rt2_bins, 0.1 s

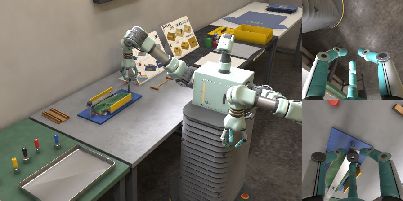R 65 -615 930, 0 0 -100, 5 100 0, 40, tips 0 -28 146, 24 14 146, -24 14 146. L 405 221 971, 0 0 -100, 0 100 0, 31, tips 0 23 147, 20 -12 147, -21 -12 146. Base. Camera 1580 599 1822, -73 -50 -48, -57 82 0

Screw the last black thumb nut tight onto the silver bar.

0 128 128 127 128 128 170 193 128 130 128 126 127 128 130 126 128 128 128 128 128 128 128 198 128 128 128 128 128 128 128 128 128 128 128 128
